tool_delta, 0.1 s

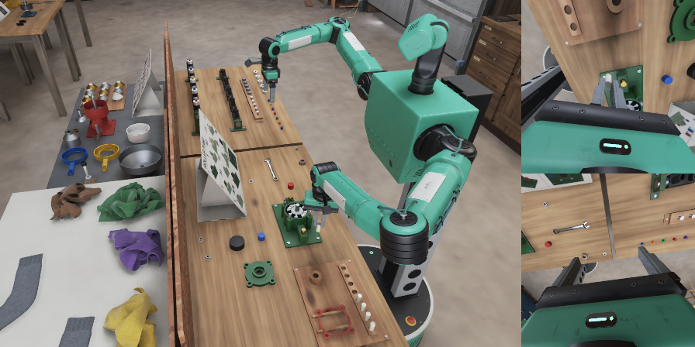R 42 789 1567, 0 100 0, -22 0 98, 110. L 204 944 926, 1 100 -1, -98 1 18, 13. Base. Camera 1083, 0 62 78, 100 -1 0

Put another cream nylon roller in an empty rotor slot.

R500500500500500500500 L461531487500500500488
